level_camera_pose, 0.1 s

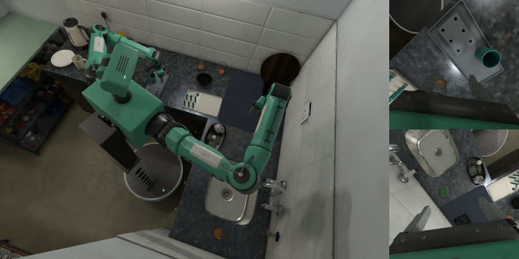R 365 860 472, 0 100 0, -79 0 62, 110. L -220 1251 1027, 1 100 -1, -41 1 91, 68. Base. Camera 2223, 3 91 42, 100 -4 0
R591715368500600500421500562110 L445813507501600499459501591068 B500500500

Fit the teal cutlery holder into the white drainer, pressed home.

L435813516501600500459501591068
